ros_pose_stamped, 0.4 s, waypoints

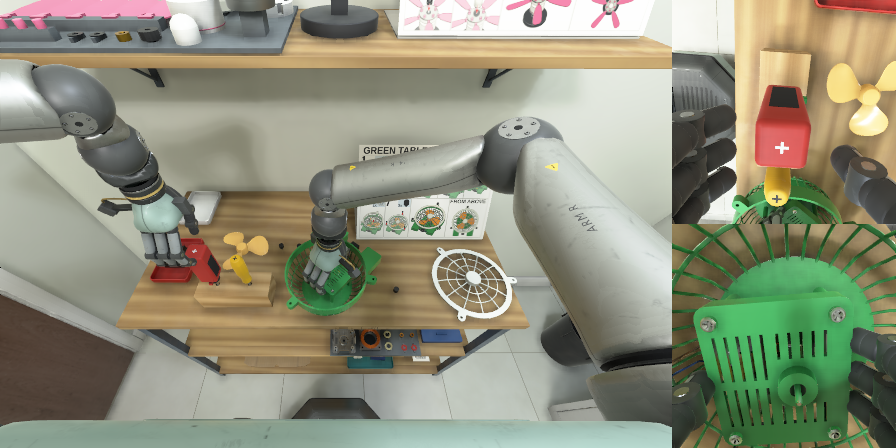R 484 21 67, 1 2 -100, -74 67 1, 83, tips 0 -54 145, 23 47 146, 0 47 146, -23 47 146. L 450 317 252, 0 0 -100, 100 0 0, 61, tips 0 40 145, 23 -39 146, 0 -39 146, -23 -39 146. Base. Head 0 50. Camera 132 2 701, 64 0 -77, 0 -100 0
right_pose: {position: {x: 0.4841, y: 0.0207, z: 0.0666}, orientation: {x: -0.405, y: 0.914, z: 0.008, w: 0.009}}
right_gripper: {position: 0.0832}
right_thumb: {thumb_x: 0.0000, thumb_y: -0.0536, thumb_z: 0.1449}
right_index: {index_x: 0.0230, index_y: 0.0473, index_z: 0.1465}
right_middle: {middle_x: 0.0000, middle_y: 0.0473, middle_z: 0.1464}
right_ring: {ring_x: -0.0230, ring_y: 0.0473, ring_z: 0.1465}
left_pose: {position: {x: 0.4500, y: 0.3174, z: 0.2523}, orientation: {x: -0.707, y: -0.707, z: -0.001, w: 0.002}}
left_gripper: {position: 0.0609}
left_thumb: {thumb_x: 0.0000, thumb_y: 0.0399, thumb_z: 0.1447}
left_index: {index_x: 0.0230, index_y: -0.0386, index_z: 0.1465}
left_middle: {middle_x: 0.0000, middle_y: -0.0387, middle_z: 0.1463}
left_ring: {ring_x: -0.0230, ring_y: -0.0389, ring_z: 0.1464}
base: {forward: 0.0000, left: 0.0000, turn_left: 0.000}
head: {pan: 0.001, tilt: 0.874}

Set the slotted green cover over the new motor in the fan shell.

right_pose: {position: {x: 0.4842, y: 0.0205, z: 0.0633}, orientation: {x: -0.405, y: 0.914, z: 0.008, w: 0.009}}
right_gripper: {position: 0.0681}
right_thumb: {thumb_x: 0.0000, thumb_y: -0.0275, thumb_z: 0.1429}
right_index: {index_x: 0.0230, index_y: 0.0338, index_z: 0.1456}
right_middle: {middle_x: 0.0000, middle_y: 0.0318, middle_z: 0.1454}
right_ring: {ring_x: -0.0230, ring_y: 0.0330, ring_z: 0.1456}
left_pose: {position: {x: 0.4498, y: 0.3174, z: 0.2524}, orientation: {x: -0.707, y: -0.707, z: -0.001, w: 0.002}}
left_gripper: {position: 0.0614}
left_thumb: {thumb_x: 0.0000, thumb_y: 0.0404, thumb_z: 0.1447}
left_index: {index_x: 0.0230, index_y: -0.0395, index_z: 0.1463}
left_middle: {middle_x: 0.0000, middle_y: -0.0386, middle_z: 0.1461}
left_ring: {ring_x: -0.0230, ring_y: -0.0393, ring_z: 0.1463}
base: {forward: 0.0000, left: 0.0002, turn_left: 0.000}
